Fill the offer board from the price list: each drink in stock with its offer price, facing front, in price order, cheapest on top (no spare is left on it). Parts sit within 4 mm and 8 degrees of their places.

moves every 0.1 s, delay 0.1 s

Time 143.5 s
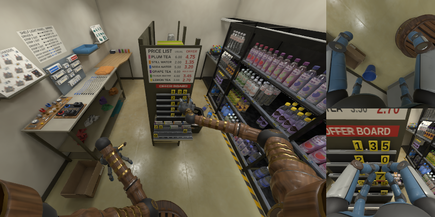C543 R548659449500526597571568482026t500481674i518500673m506527677r472494677e627613319 L411717332500600500600500500196t500610679i610500679m500390679r390500679e481669258 E500543

R485485534501500500500
R489492527502500500500
R494498517
R498502509
R500502503
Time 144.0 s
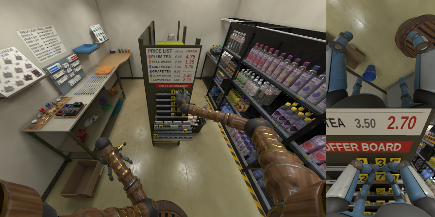C543 R541653466501524597571568483026t500481674i518500673m506527677r472494677e615608330 L411717332500600500600500500196t500610679i610500679m500390679r390500679e481669258 E500543

hold
R500499499501500500500
hold
hold
R500501498499499501500
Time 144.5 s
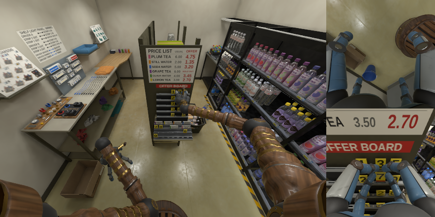C543 R541654467500523597571569483026t500481674i518500673m506527677r472494677e614608330 L411717332500600500600500500196t500610679i610500679m500390679r390500679e481669258 E500543

R501504499498499502500
R501504500
R499504501
R498504500
R499504499
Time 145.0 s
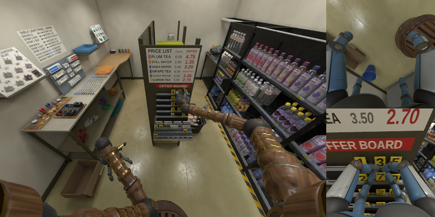C543 R541656468499525597570570483026t500481674i518500673m506527677r472494677e614609330 L411717332500600500600500500196t500610679i610500679m500390679r390500679e481669258 E500543

R500506498
R500507498
R499504498
hold
hold
